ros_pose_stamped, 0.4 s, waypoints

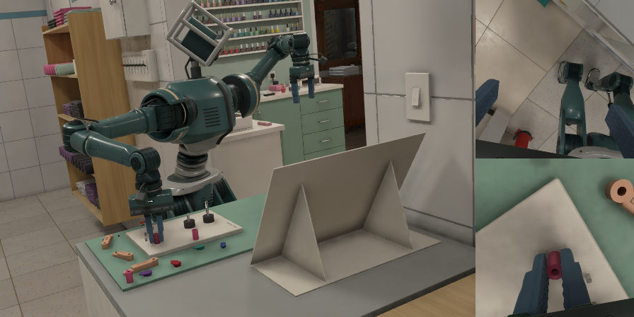R 309 -568 39, 0 -1 -100, -71 -71 1, 14. L 307 281 278, 0 0 -100, 0 -100 0, 110. Base. Camera 1291 -1471 529, -59 78 -22, 81 58 -11
right_pose: {position: {x: 0.3091, y: -0.5676, z: 0.0390}, orientation: {x: 0.924, y: -0.383, z: 0.003, w: 0.004}}
right_gripper: {position: 0.0138}
left_pose: {position: {x: 0.3070, y: 0.2810, z: 0.2781}, orientation: {x: 1.000, y: 0.000, z: 0.000, w: 0.000}}
left_gripper: {position: 0.1100}
base: {forward: 0.0000, left: 0.0000, turn_left: 0.000}

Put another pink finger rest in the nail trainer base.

right_gripper: {position: 0.0258}
left_pose: {position: {x: 0.3071, y: 0.2808, z: 0.2780}, orientation: {x: 1.000, y: 0.000, z: 0.000, w: 0.000}}
base: {forward: 0.0001, left: 0.0003, turn_left: 0.000}
